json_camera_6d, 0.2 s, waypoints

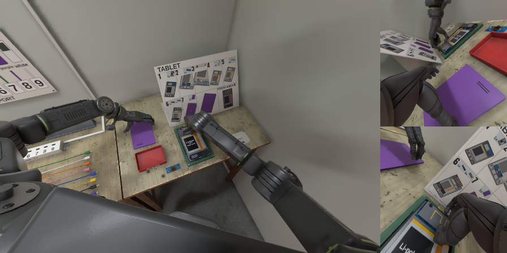R -7 11 743, -1 55 83, -36 -78 51, 16, tips 14 19 90, 14 60 92, 6 36 63, -9 33 55, -18 33 50. L -247 9 730, 1 60 80, -93 29 -21, 81, tips 14 30 91, 18 -108 92, 3 -108 93, -10 -108 90, -25 -102 74. Base. Head 13 54. Camera 641, 0 -58 -82
{"right": {"position": [-0.007, 0.011, 0.743], "rotation": [-0.932, 0.296, -0.210, -0.363, -0.779, 0.512], "gripper": 0.016, "thumb": [0.014, 0.019, 0.090], "index": [0.014, 0.060, 0.092], "middle": [0.006, 0.036, 0.063], "ring": [-0.009, 0.033, 0.055], "little": [-0.018, 0.033, 0.050]}, "left": {"position": [-0.247, 0.009, 0.730], "rotation": [0.361, 0.744, -0.563, -0.933, 0.294, -0.209], "gripper": 0.081, "thumb": [0.014, 0.030, 0.091], "index": [0.018, -0.108, 0.092], "middle": [0.003, -0.108, 0.093], "ring": [-0.010, -0.108, 0.090], "little": [-0.025, -0.102, 0.074]}, "base": [0.000, 0.000, 0.000], "head": [0.225, 0.950]}

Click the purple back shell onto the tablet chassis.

{"right": {"position": [0.004, 0.005, 0.728], "rotation": [-0.932, 0.296, -0.210, -0.362, -0.779, 0.512], "gripper": 0.016, "thumb": [0.014, 0.019, 0.090], "index": [0.013, 0.059, 0.092], "middle": [0.006, 0.036, 0.062], "ring": [-0.009, 0.033, 0.055], "little": [-0.018, 0.032, 0.049]}, "left": {"position": [-0.247, 0.018, 0.743], "rotation": [0.347, 0.749, -0.564, -0.938, 0.285, -0.199], "gripper": 0.081, "thumb": [0.012, 0.025, 0.095], "index": [0.018, -0.102, 0.095], "middle": [0.003, -0.104, 0.096], "ring": [-0.010, -0.104, 0.094], "little": [-0.024, -0.101, 0.076]}, "base": [0.000, 0.000, 0.000], "head": [0.224, 0.950]}
